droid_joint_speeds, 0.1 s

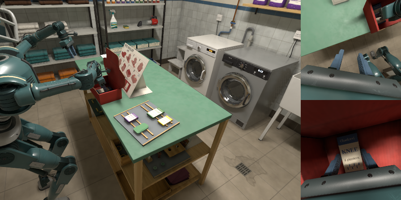R joints 90 4 -100 73 78 -75 72, 542 41 17, 27 1 -96, 0 -100 -1, 58. L joints 98 68 -69 113 100 -98 12, 425 287 219, 24 -15 -96, -58 -81 -2, 40. Torso joints 332. Base. Camera 190 -1054 697, 48 67 -57, 83 -56 4

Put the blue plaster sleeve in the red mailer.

[0.00, 0.02, 0.00, 0.03, 0.00, 0.00, 0.01, 0.39, 0.00, -0.01, 0.00, 0.00, 0.00, 0.00, 0.01, 0.64, 0.000, 0.000, 0.000, 0.00]
